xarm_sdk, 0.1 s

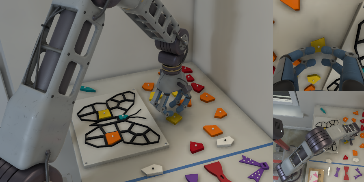R 763 329 822, 0 0 -100, -97 -25 0, 14, tips 18 -15 130, 18 15 131, -18 15 131, -18 -15 131. Base. Camera 411 -519 1468, 23 82 -52, 95 -30 -5
arm.set_servo_cartesian([763.3, 328.6, 822.0, 179.8, 0.1, -75.5])
arm.set_gripper_position(91)
arm.move_thumb(18.4, -14.9, 130.3)
arm.move_index(18.4, 14.6, 130.6)
arm.move_middle(-18.4, 15.0, 130.6)
arm.move_ring(-18.4, -15.0, 130.6)
base.move(0.0, 0.0, 0.0)

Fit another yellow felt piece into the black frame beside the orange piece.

arm.set_servo_cartesian([762.7, 328.5, 820.1, 179.8, 0.1, -75.6])
arm.set_gripper_position(89)
arm.move_thumb(18.4, -13.3, 130.3)
arm.move_index(18.4, 14.2, 130.5)
arm.move_middle(-18.4, 14.4, 130.5)
arm.move_ring(-18.4, -14.4, 130.5)
